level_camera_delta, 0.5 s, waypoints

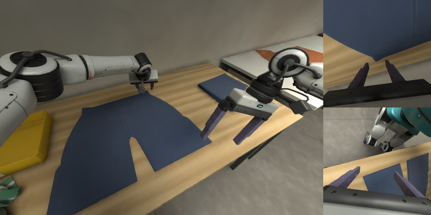R 202 371 230, -32 93 -18, -94 -34 -6, 128. L -95 431 596, -8 83 55, -99 0 -14, 62. Base. Head 6 45. Camera 1313, 0 70 71, 100 0 0

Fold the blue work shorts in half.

R469519561527460468500 L500500500 B500500500
